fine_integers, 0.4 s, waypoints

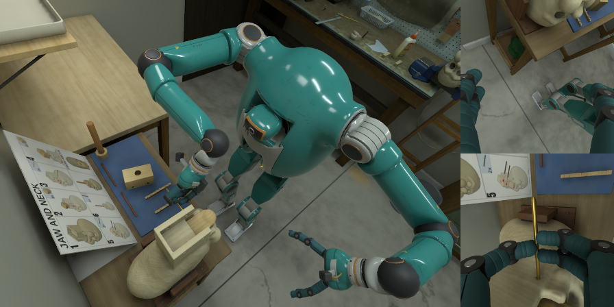R 476 23 944, 47 1 -88, -88 -1 -47, 0, tips 0 -9 130, 12 7 131, -12 7 131. L 317 361 966, 26 -53 -80, -54 -77 33, 126, tips 0 75 145, 12 -74 147, -12 -74 147. Base. Camera 639 260 1620, -49 -34 -80, -75 63 20
47560,2289,94362,-19614,19305,-4713,0,0,-876,12978,1151,695,13089,-1152,707,13078,31732,36108,96630,25176,-6635,5653,12610,0,7514,14544,1151,-7408,14653,-1152,-7409,14653,0,0,0

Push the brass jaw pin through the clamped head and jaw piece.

47612,3287,94362,-19556,19348,-4922,0,0,-86,12468,1151,1,12692,-1151,116,12760,31709,36190,96625,25178,-6665,5743,12610,0,7516,14544,1151,-7410,14652,-1152,-7410,14652,12,20,0
